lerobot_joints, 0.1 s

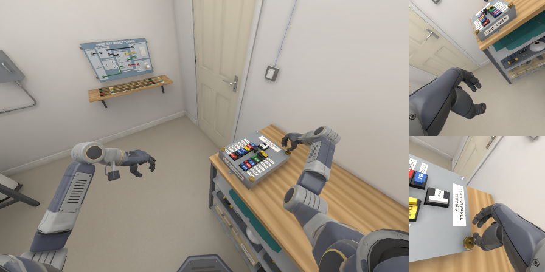R joints 33 51 9 51 18 -71 -41, 617 -503 86, 2 -1 -100, 100 0 2, 18, tips 10 39 121, 24 72 125, 7 72 125, -10 41 66, -21 39 59. L joints 65 44 -62 99 66 -86 -36, 474 238 136, 0 0 -100, -62 78 1, 35, tips 15 -22 125, 24 -72 125, 6 -72 125, -10 -41 65, -21 -39 59. Torso joints 655. Base. Head -3 43. Camera 127 -8 671, 72 -4 -69, -5 -100 0
{"right_j1.pos": 32.8, "right_j2.pos": 50.7, "right_j3.pos": 8.6, "right_j4.pos": 50.7, "right_j5.pos": 17.7, "right_j6.pos": -70.7, "right_j7.pos": -41.4, "right_grip.pos": 18, "right_thumb_x.pos": 9.9, "right_thumb_y.pos": 39.2, "right_thumb_z.pos": 120.6, "right_index_x.pos": 24.0, "right_index_y.pos": 71.9, "right_index_z.pos": 125.4, "right_middle_x.pos": 6.6, "right_middle_y.pos": 71.6, "right_middle_z.pos": 125.2, "right_ring_x.pos": -10.1, "right_ring_y.pos": 40.7, "right_ring_z.pos": 65.7, "right_little_x.pos": -21.4, "right_little_y.pos": 38.7, "right_little_z.pos": 59.3, "left_j1.pos": 65.3, "left_j2.pos": 44.0, "left_j3.pos": -62.2, "left_j4.pos": 99.4, "left_j5.pos": 66.2, "left_j6.pos": -86.3, "left_j7.pos": -36.3, "left_grip.pos": 36, "left_thumb_x.pos": 15.0, "left_thumb_y.pos": -21.9, "left_thumb_z.pos": 124.6, "left_index_x.pos": 23.9, "left_index_y.pos": -71.9, "left_index_z.pos": 125.2, "left_middle_x.pos": 6.5, "left_middle_y.pos": -71.7, "left_middle_z.pos": 125.4, "left_ring_x.pos": -9.7, "left_ring_y.pos": -40.7, "left_ring_z.pos": 65.5, "left_little_x.pos": -21.5, "left_little_y.pos": -39.2, "left_little_z.pos": 59.3, "t1.pos": 654.9, "forward.pos": 0.0, "left.pos": 0.0, "turn_left.pos": 0.0, "pan.pos": -2.9, "tilt.pos": 42.9}

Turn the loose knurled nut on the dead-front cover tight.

{"right_j1.pos": 33.1, "right_j2.pos": 49.8, "right_j3.pos": 8.6, "right_j4.pos": 55.0, "right_j5.pos": 17.0, "right_j6.pos": -75.1, "right_j7.pos": -40.1, "right_grip.pos": 72, "right_thumb_x.pos": 22.9, "right_thumb_y.pos": -12.8, "right_thumb_z.pos": 121.6, "right_index_x.pos": 23.9, "right_index_y.pos": 71.9, "right_index_z.pos": 125.3, "right_middle_x.pos": 6.7, "right_middle_y.pos": 72.4, "right_middle_z.pos": 125.2, "right_ring_x.pos": -10.1, "right_ring_y.pos": 40.7, "right_ring_z.pos": 65.4, "right_little_x.pos": -21.1, "right_little_y.pos": 38.7, "right_little_z.pos": 59.3, "left_j1.pos": 66.4, "left_j2.pos": 43.5, "left_j3.pos": -62.2, "left_j4.pos": 100.3, "left_j5.pos": 66.3, "left_j6.pos": -86.7, "left_j7.pos": -36.6, "left_grip.pos": 36, "left_thumb_x.pos": 15.2, "left_thumb_y.pos": -21.2, "left_thumb_z.pos": 124.6, "left_index_x.pos": 23.9, "left_index_y.pos": -72.4, "left_index_z.pos": 125.2, "left_middle_x.pos": 5.8, "left_middle_y.pos": -72.1, "left_middle_z.pos": 125.6, "left_ring_x.pos": -9.8, "left_ring_y.pos": -40.8, "left_ring_z.pos": 65.2, "left_little_x.pos": -20.9, "left_little_y.pos": -39.2, "left_little_z.pos": 58.9, "t1.pos": 655.2, "forward.pos": 0.0, "left.pos": 0.0, "turn_left.pos": 0.0, "pan.pos": -2.9, "tilt.pos": 42.9}
